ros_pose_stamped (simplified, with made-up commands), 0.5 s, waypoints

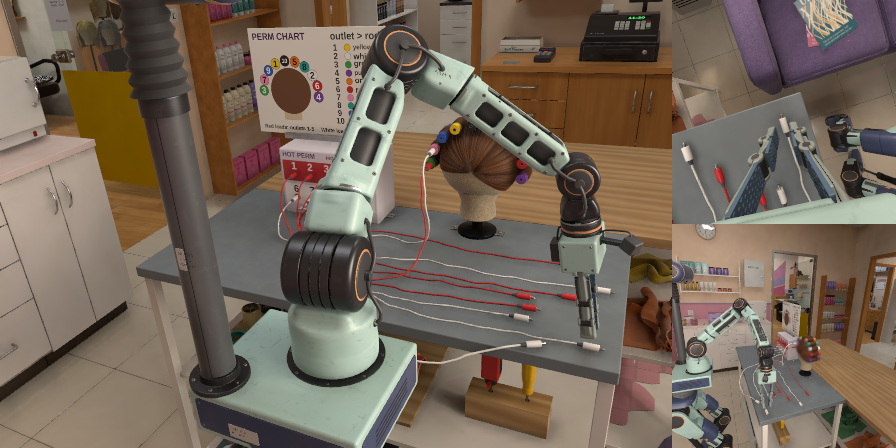R 375 -330 57, -2 -17 -99, -100 5 1, 22. Base. Camera -581 -360 702, 79 44 -43, 45 -89 -8
pose: {position: {x: 0.3747, y: -0.3299, z: 0.0566}, orientation: {x: 0.688, y: -0.721, z: 0.055, w: 0.067}}
gripper: {position: 0.0217}
base: {forward: 0.0000, left: 0.0000, turn_left: 0.000}

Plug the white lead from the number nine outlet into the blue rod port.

pose: {position: {x: 0.3728, y: -0.3277, z: 0.0220}, orientation: {x: 0.702, y: -0.707, z: 0.056, w: 0.062}}
